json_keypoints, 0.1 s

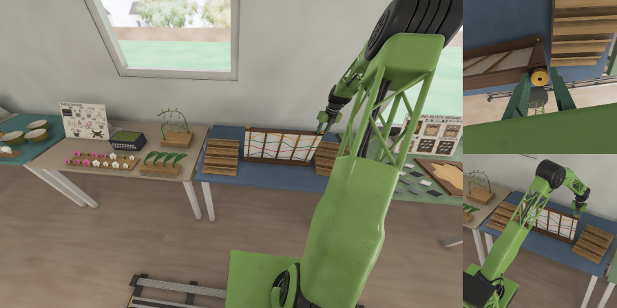R 861 -264 1012, 0 0 -100, 8 -100 0, 36. Base. Camera 21 204 1588, 71 8 -70, 11 -99 0
{"arm": {"points": [860.6, -264.6, 1132.4, 858.5, -236.6, 1012.4, 862.9, -292.0, 1012.3]}, "base": [0.0, 0.0, 0.000]}

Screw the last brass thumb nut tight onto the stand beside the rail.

{"arm": {"points": [860.8, -264.5, 1132.5, 848.9, -239.0, 1012.5, 872.5, -289.3, 1012.4]}, "base": [0.0, 0.1, 0.000]}
